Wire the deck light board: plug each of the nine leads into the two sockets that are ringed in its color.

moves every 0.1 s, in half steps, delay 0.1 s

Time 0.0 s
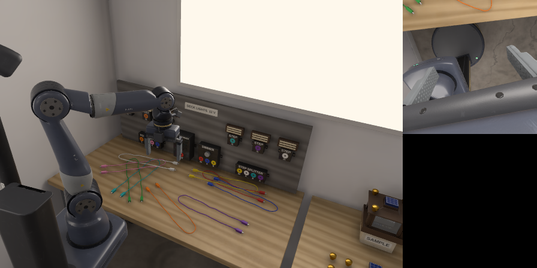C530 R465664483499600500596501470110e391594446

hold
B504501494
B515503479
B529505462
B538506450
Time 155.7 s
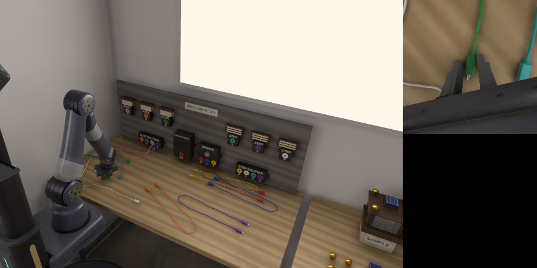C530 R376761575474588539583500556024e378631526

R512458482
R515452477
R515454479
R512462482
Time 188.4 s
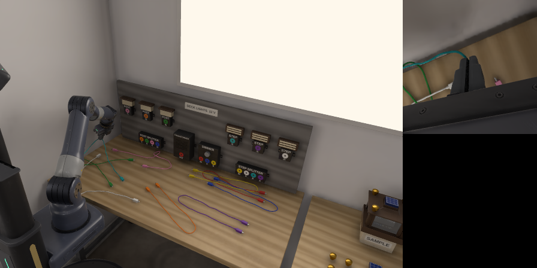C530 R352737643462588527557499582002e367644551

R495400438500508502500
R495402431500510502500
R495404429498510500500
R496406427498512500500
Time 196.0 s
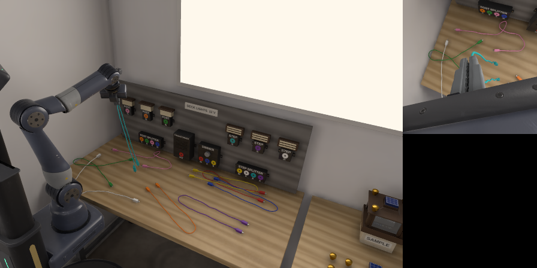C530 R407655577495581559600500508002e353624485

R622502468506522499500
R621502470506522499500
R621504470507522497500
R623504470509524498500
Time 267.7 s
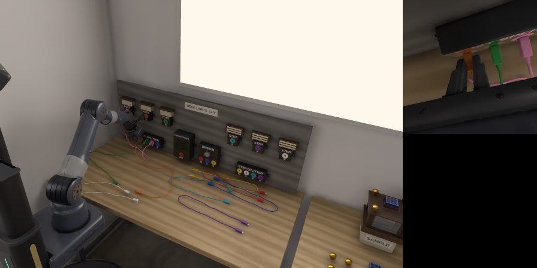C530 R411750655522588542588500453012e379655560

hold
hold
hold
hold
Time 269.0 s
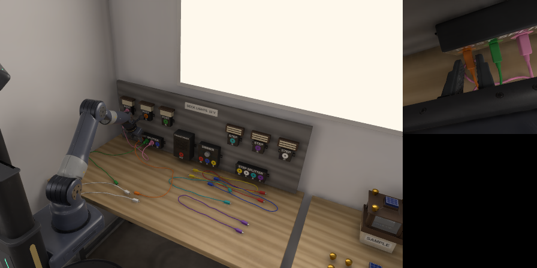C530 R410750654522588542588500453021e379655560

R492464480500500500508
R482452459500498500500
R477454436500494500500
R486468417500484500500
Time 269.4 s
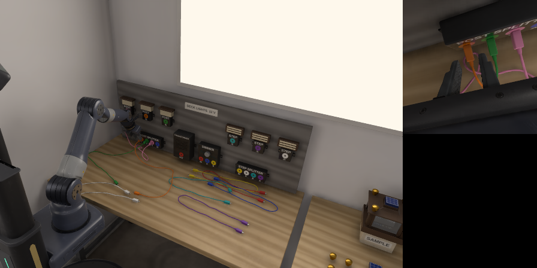C530 R407743648522588542589500454029e377646552

R504488409500470500500
R519504406498462500500
R523508405498458500503
R523510405500456500500
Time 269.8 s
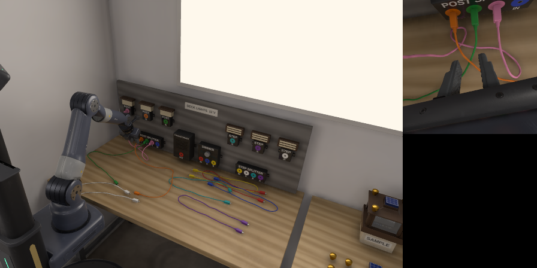C530 R409741629511588546597500476029e379637538

R525510405500456500500
R525508405498456500500
R524508403498454500500
R524508403498454498500
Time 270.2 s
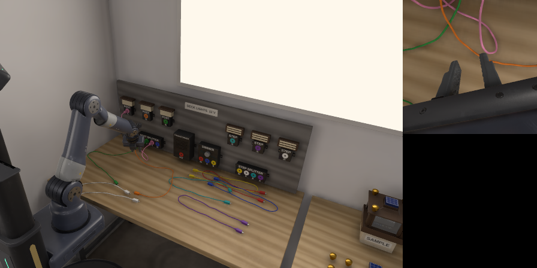C530 R414743608496588547600501508032e385633528

R524508403500456498500
R524508403500456500500
R524508403498454500500
R524510403498454500500
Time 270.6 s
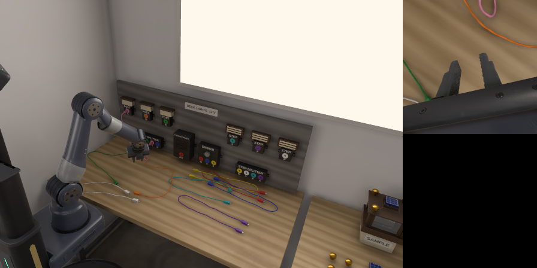C530 R419745587480588544591500541032e390632520

R524512401498456498500
R524516399498456498500
R524518401498456500500
R526520403498456500500
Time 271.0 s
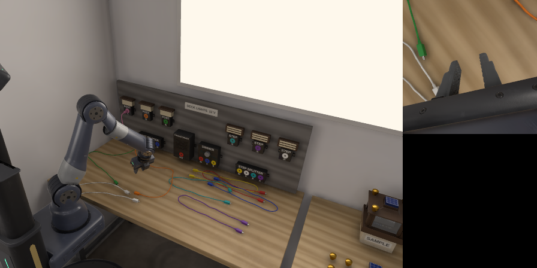C530 R423747566468588535573500568032e397633515

R525520407498458500500
R519518422498466498500
R515516440498474498500
R510510463498482500500
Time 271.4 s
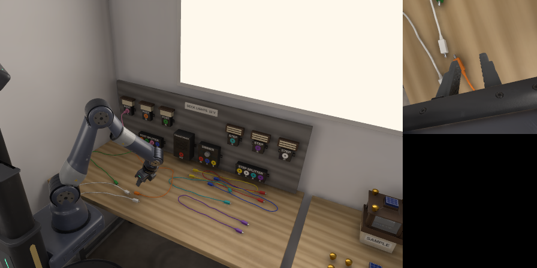C530 R428751548460588526552499585032e403635511

hold
hold
hold
hold
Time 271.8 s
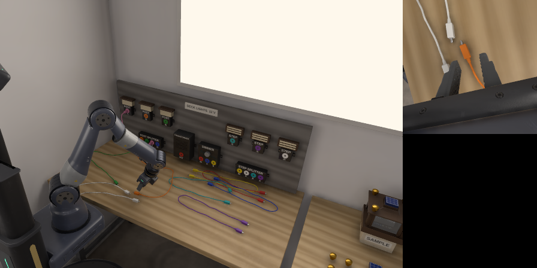C530 R429752545458588523547500588032e404636511

hold
R500502502
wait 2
R498498500
hold
R496502499500498500497
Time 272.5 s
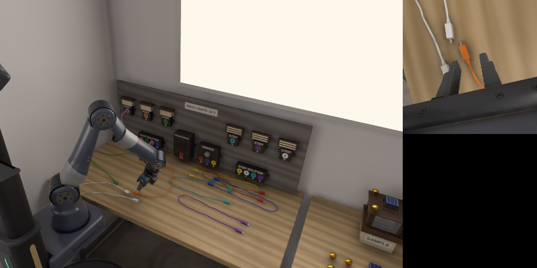C530 R429752545458588522547500588032e404636511

R487514501498492500500
R479528502498486500500
R475538503500484500497
R477540503500486498500
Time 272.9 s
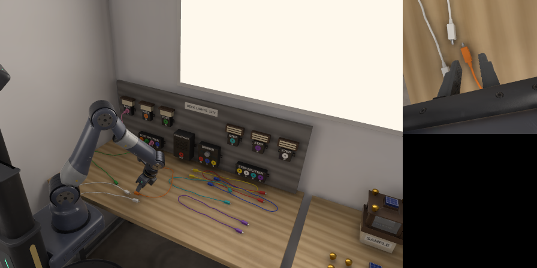C530 R426757545457588519541501591026e406638514

R484534500500490500500
R492524498500496500500
R498514500
hold
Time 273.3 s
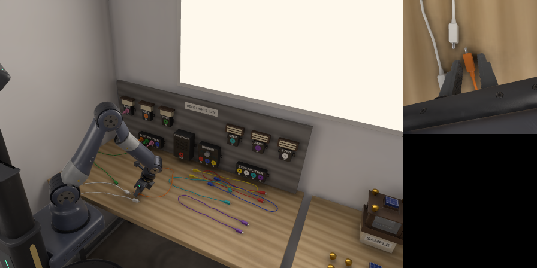C530 R423763546456588516535500594026e409640516

hold
R500504500500500500474
hold
hold
R498504500
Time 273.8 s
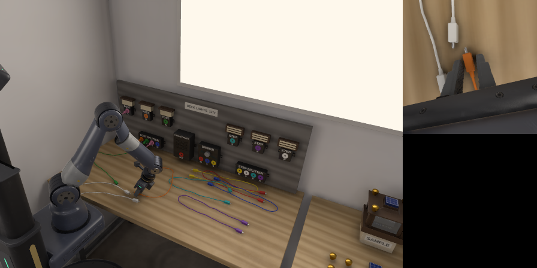C530 R423763546456588516535501594014e409640516

hold
hold
R498498502
R499474504500502500500
R499446512500508500500
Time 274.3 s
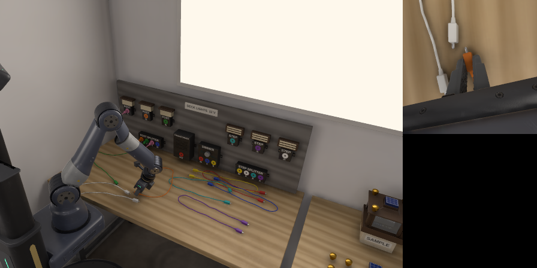C530 R423761546456588516535501593012e407639516

R498430536502520498500
R494426562502534500500
R494430581500544502500
R496436591500550500500
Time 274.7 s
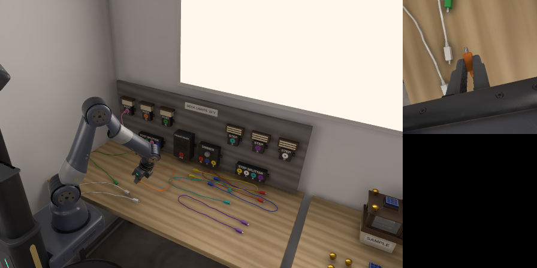C530 R422746558461589526556501583012e396632514

R496440593502552500500
R495438595502552500500
R496440593502552500500
R496440593502552500500
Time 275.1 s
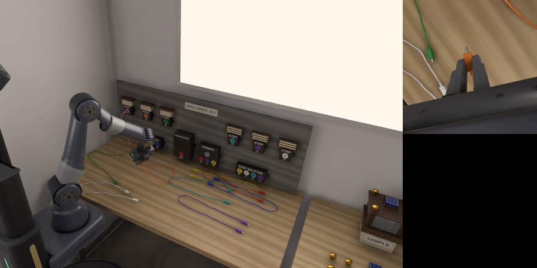C530 R421733579474589538583500555012e386629514

R498440594502552500500
R498440592502552500500
R497440589502554500500
R497440589502552500500
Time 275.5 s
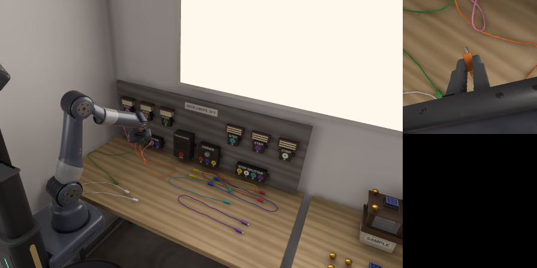C530 R421720599491589545598500519012e379628515

R499440590502552500500
R499442588502552500500
R497440587502552500500
R497442585502552502500
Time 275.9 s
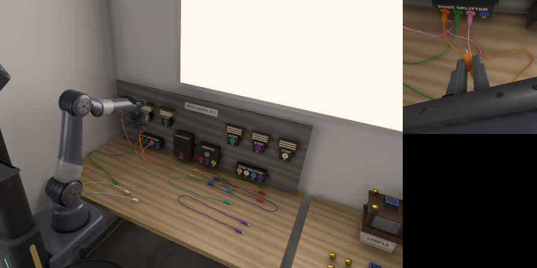C530 R421707619510589545598499480012e377629522

R502450584502548502500
R507462577502538500500
R513478560502522500500
R516490540
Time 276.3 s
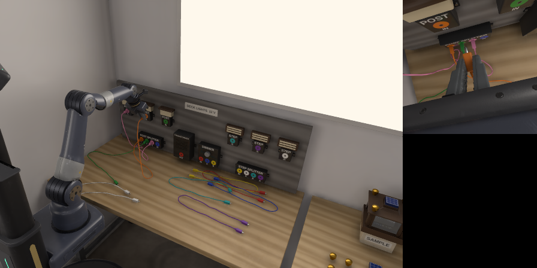C530 R422699636521589541589500454012e378635534

R512498519500502500500
hold
hold
hold
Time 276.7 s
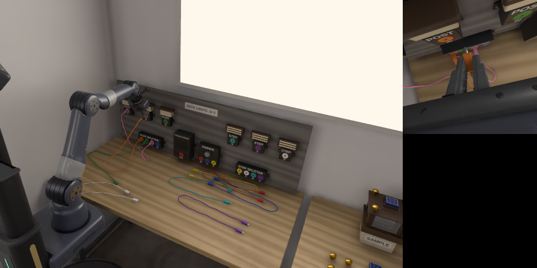C530 R424699639522589541588500453012e379636537

hold
hold
R501498496
hold
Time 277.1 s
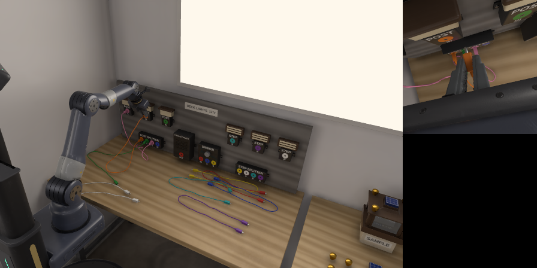C530 R424699638522589541588500453012e379636537

hold
hold
hold
hold
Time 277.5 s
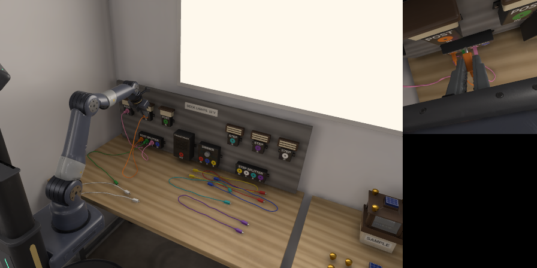C530 R424699638522589541588500453012e379636537

hold
hold
hold
hold
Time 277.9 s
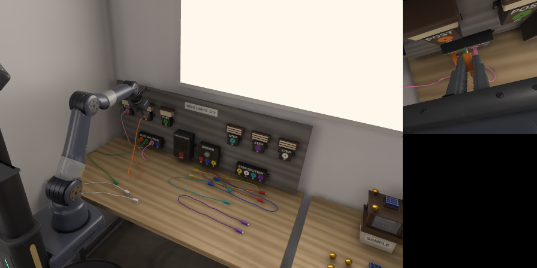C530 R424699638522589541588500453012e379636537

hold
hold
hold
hold
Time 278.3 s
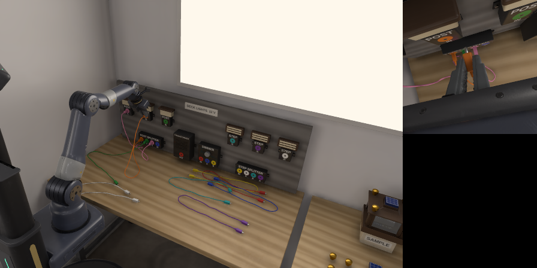C530 R424699638522589541588500453012e379636537

hold
R486512507
R473528519
R470536526
R475534529502500500500
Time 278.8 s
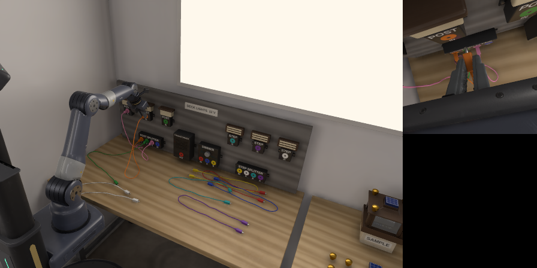C530 R420703641522589541588500453012e378638540

R488524528
R496512526
R503504521
R509500516
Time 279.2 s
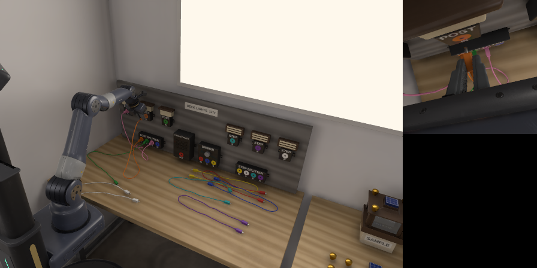C530 R418708648522588541588500453012e379641545

R511498515
R511498517
R512498519
R514500521
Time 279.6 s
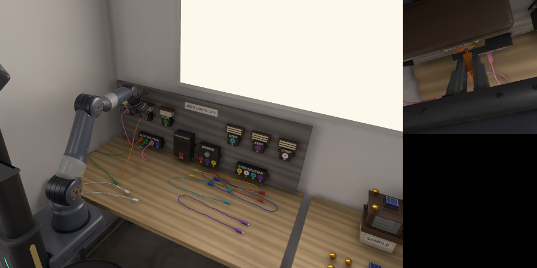C530 R420708651522589541588500453012e381645549

R510500519
hold
hold
hold
R503498503
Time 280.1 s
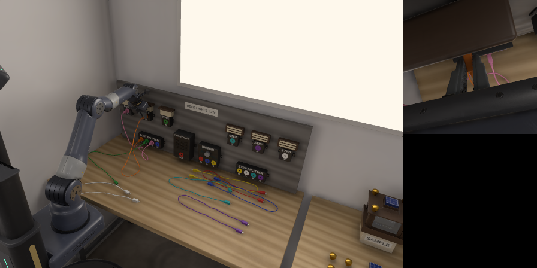C530 R420708652521589540588500453012e381646550

R497498493
hold
R497498493
hold
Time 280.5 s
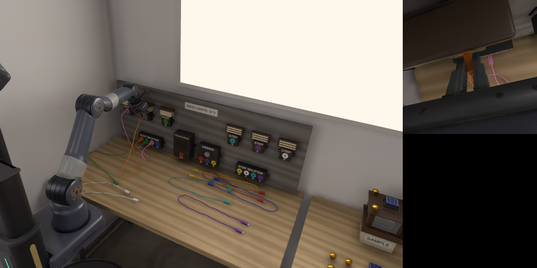C530 R420708652522588542588500453012e380644548

hold
R497498493500500500510
R497498493500500500509
hold
hold
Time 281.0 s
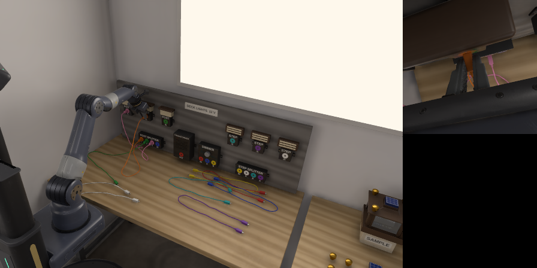C530 R420708652522588542588500453012e380644548

hold
hold
hold
hold
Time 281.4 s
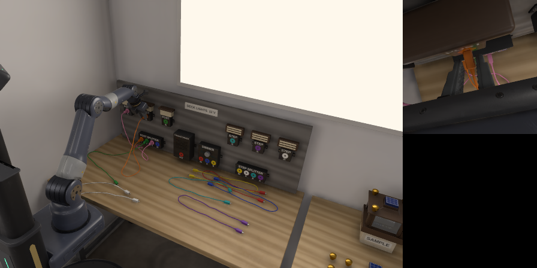C530 R419708651522588542588500453021e380644548

R498484491500500500506
R490462479
R478450458500500500509
R466450433
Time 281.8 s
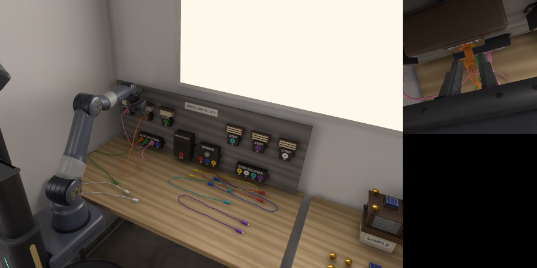C530 R417702647522588542588500453030e378640543

R459464417
R457484415
R461500426498500500504
R470504442
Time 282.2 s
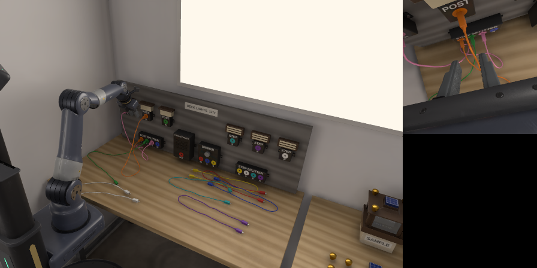C530 R408697630522588542588500453034e371630526

R482504463
R493500484500500502500
hold
hold
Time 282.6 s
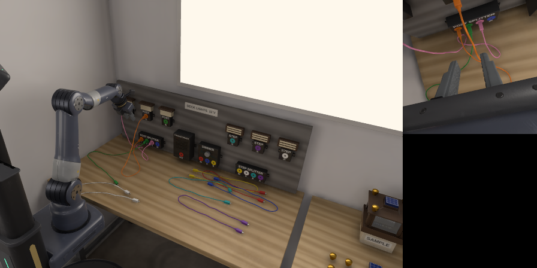C530 R406698625522588541588500453034e370628522

R500500498
B500497500
B500489500
B500478500
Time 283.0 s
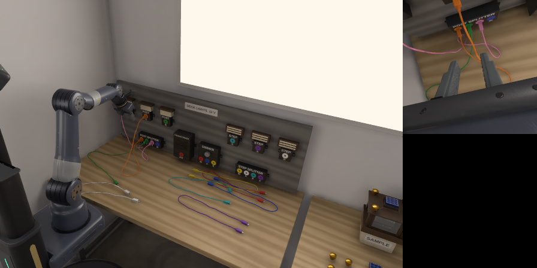C530 R407698624522588541588500453034e372628521

B499466501
B499456501
B499448501
B500442501
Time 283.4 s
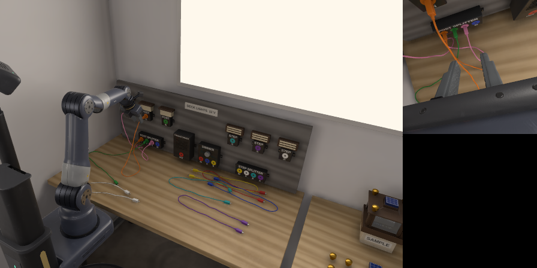C530 R423698615522588541588500453034e387628512

B500437501
B499436501
B499436501
B499437501
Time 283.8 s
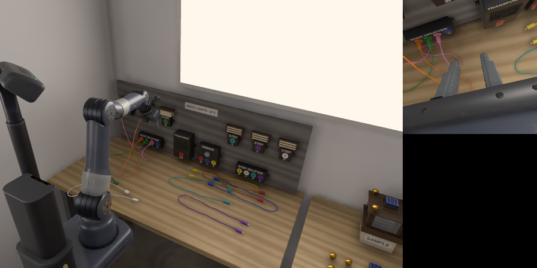C530 R447698602522588541589500454034e412628499

B499442501
B500449500
B500457500
B500467501
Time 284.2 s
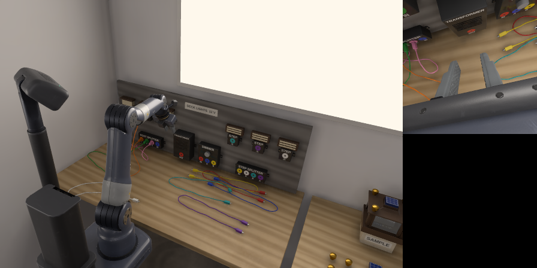C530 R467698591521588542589500454034e432628488

B499478501
B500490500
hold
hold
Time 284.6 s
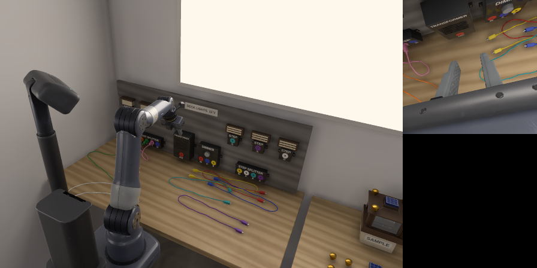C530 R472698589521588542589500454034e437628485

hold
hold
R528510484
R556522467
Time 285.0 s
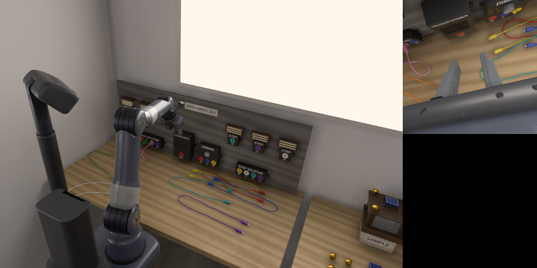C530 R474699588522588541589500454034e438628485

R582534453
R596540445500500500497
R607544442
R607544442
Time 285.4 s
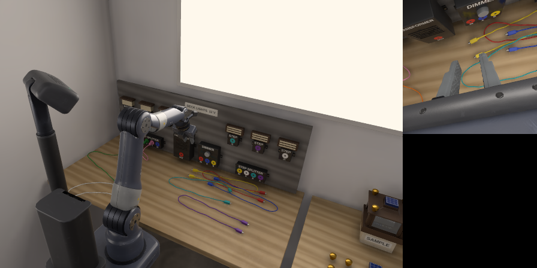C530 R494707577521588542589501454031e443628483

R608544440
R606544439500498498500
R606544439
R606546439498500500497
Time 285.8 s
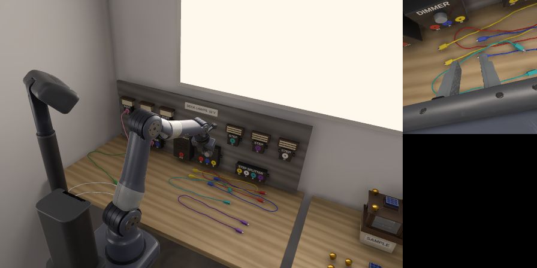C530 R517718564521588542589501455031e453631483

R605544441
R605544441
R606544439500500498500
R603544441
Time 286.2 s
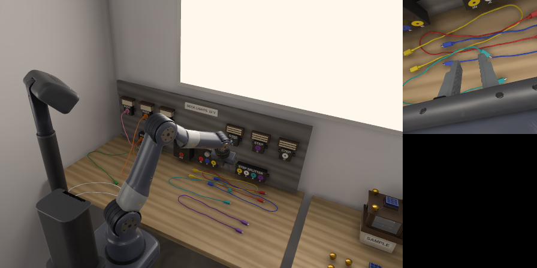C530 R540727551520588542589501455028e468636484

R603544441
R603544441
R603544441500500500497
R603544443
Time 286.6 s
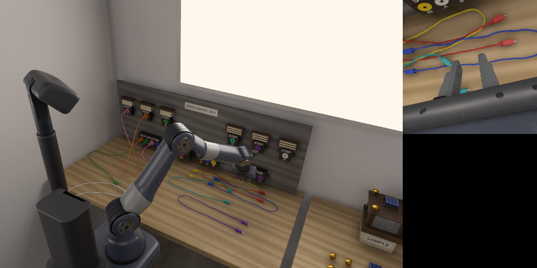C530 R563737539520588542590501456025e484646482

R603544443500500498500
R601542442
R599542442
R592540447
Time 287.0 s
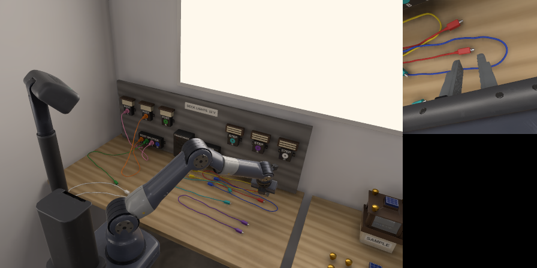C530 R586747526520588542590501456025e500662478

R573530459
R552520470
R526508485
R505502495
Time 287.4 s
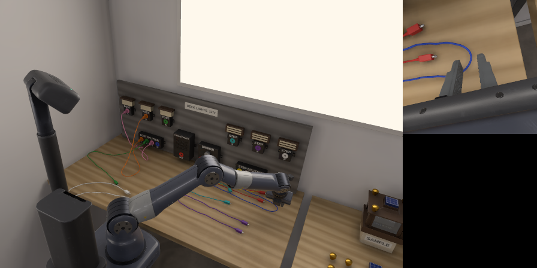C530 R598753520520588543590501456025e509674476

hold
hold
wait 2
R498496502
R497496503
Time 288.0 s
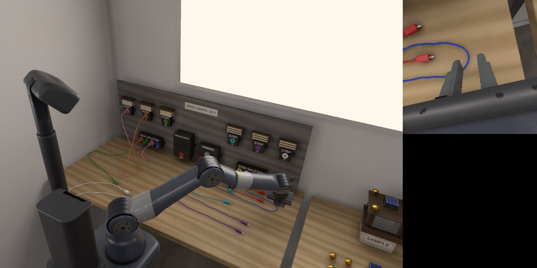C530 R598753520521588543590500456025e508674476

hold
hold
hold
R502510511498498500497
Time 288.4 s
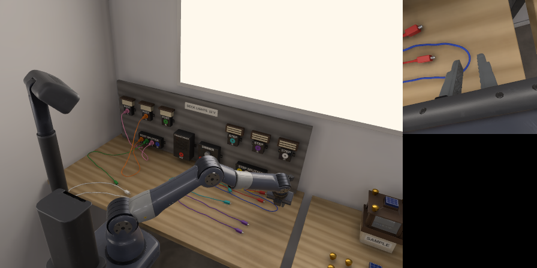C530 R598752520521588543590500456025e508674476

R505526524
R506538530500498500500
R505538526
R503534515500498500500
